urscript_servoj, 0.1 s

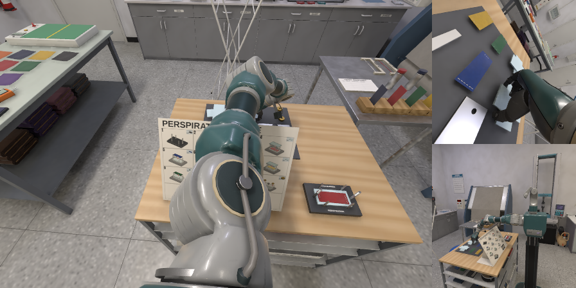R joints 116 99 112 41 91 76 30, -62 -766 28, -1 -27 -96, 100 -1 0, 46, tips 15 5 124, 15 88 126, 6 44 74, -10 41 66, -21 39 60. Torso joints 723. Base. Head -86 50. Camera 54 -84 640, 5 -64 -77, -100 -7 0
servoj([2.0273, 1.7270, 1.9515, 0.7194, 1.5957, 1.3280, 0.5162])
rq_move(134)
set_thumb([0.015, 0.005, 0.124])
set_index([0.015, 0.088, 0.126])
set_middle([0.006, 0.044, 0.074])
set_ring([-0.010, 0.041, 0.066])
set_little([-0.021, 0.039, 0.060])
set_torso([0.723])
set_base([0.000, 0.000, 0.0000])
set_head([-1.4981, 0.8739])

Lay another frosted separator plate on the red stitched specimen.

rq_move(146)
set_thumb([0.015, 0.009, 0.124])
set_index([0.015, 0.084, 0.126])
set_ring([-0.010, 0.041, 0.065])
set_head([-1.4956, 0.8740])
